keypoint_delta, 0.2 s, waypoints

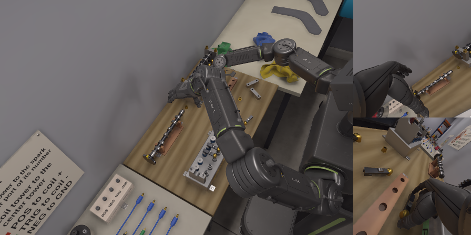R 81 1093 837, 0 100 0, -55 0 -83, 47, tips 13 -1 105, 13 80 105, 6 37 62, -8 34 55, -18 32 50. L -41 734 555, 0 100 0, 89 0 -46, 81, tips 13 10 103, 18 -89 104, 3 -90 105, -11 -90 102, -24 -88 86. Base. Camera 1108, -8 83 55, 99 10 0

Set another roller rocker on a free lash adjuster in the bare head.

R500500500488500482512500518t500507500i500492500m500500499r500500500l500500499 L500500500
